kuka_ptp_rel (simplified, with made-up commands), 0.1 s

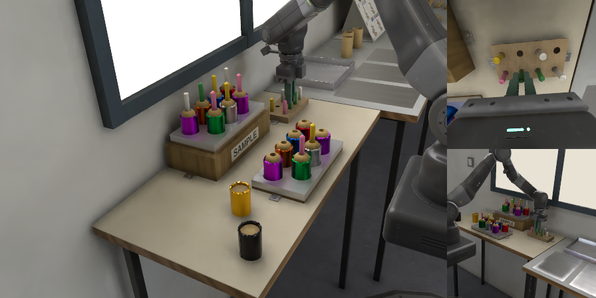R joints 23 52 74 0 55 -23, 562 -279 57, 0 0 -100, 0 -100 0, 11. Torso joints 424. Base. Camera 60 863 607, 48 -72 -50, -85 -52 -7

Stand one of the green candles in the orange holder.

PTP_REL {A1 0.01, A2 -1.24, A3 -0.18, A4 -0.01, A5 1.40, A6 0.00}
GRIP(6.7)
